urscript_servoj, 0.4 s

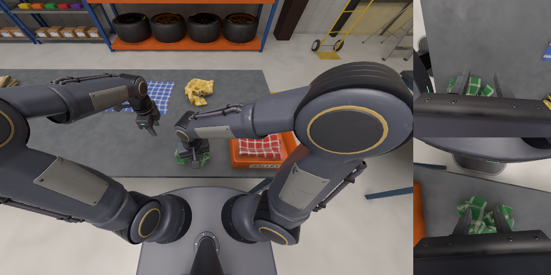R joints -56 31 -5 114 -13 52 45, 277 49 911, 0 0 -100, -27 96 0, 41. L joints -18 12 -14 109 -20 62 -76, 399 230 952, 0 0 -100, 100 0 0, 46. Torso joints 452. Base. Head 0 58. Camera 41 1 1452, 53 0 -85, 0 -100 0
servoj([-0.9810, 0.5325, -0.0835, 1.9883, -0.2184, 0.9122, 0.7879]) # right
rq_move(160) # right
servoj([-0.3102, 0.2158, -0.2414, 1.8959, -0.3433, 1.0853, -1.3303]) # left
rq_move(147) # left
set_torso([0.452])
set_base([0.000, 0.000, 0.0000])
set_head([-0.0012, 1.0112])

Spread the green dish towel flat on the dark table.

servoj([-0.9923, 0.6028, -0.1135, 2.0198, -0.2134, 0.8126, 0.8885]) # right
